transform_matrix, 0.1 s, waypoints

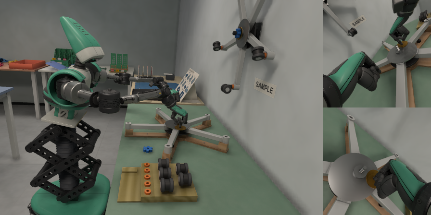R 671 -176 96, 1 1 -100, 100 -3 1, 0, tips 21 44 80, 17 50 125, 6 44 74, -10 40 66, -22 39 60. L 663 42 144, 23 -29 -93, -68 64 -37, 0, tips 21 -44 80, 18 -48 125, 6 -44 74, -10 -40 66, -22 -39 60. Base. Camera 451 -1355 590, 9 95 -31, 100 -7 6
right matrix: 0.035 0.999 0.008 0.671 0.999 -0.035 0.005 -0.176 0.006 0.008 -1.000 0.096; gripper: 0.000; thumb: 0.021 0.044 0.080; index: 0.017 0.050 0.125; middle: 0.006 0.044 0.074; ring: -0.010 0.040 0.066; little: -0.022 0.039 0.060
left matrix: -0.700 -0.677 0.226 0.663 -0.712 0.638 -0.294 0.042 0.055 -0.367 -0.929 0.144; gripper: 0.000; thumb: 0.021 -0.044 0.080; index: 0.018 -0.048 0.125; middle: 0.006 -0.044 0.074; ring: -0.010 -0.040 0.066; little: -0.022 -0.039 0.060
base: 0.000 0.000 0.000

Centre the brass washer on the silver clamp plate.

right matrix: 0.059 0.998 0.000 0.666 0.998 -0.059 -0.002 -0.176 -0.002 0.000 -1.000 0.094; index: 0.017 0.049 0.125
left matrix: -0.699 -0.678 0.229 0.664 -0.713 0.633 -0.302 0.042 0.060 -0.374 -0.925 0.144; thumb: 0.021 -0.045 0.080; middle: 0.007 -0.044 0.074; ring: -0.010 -0.040 0.067; little: -0.023 -0.039 0.061
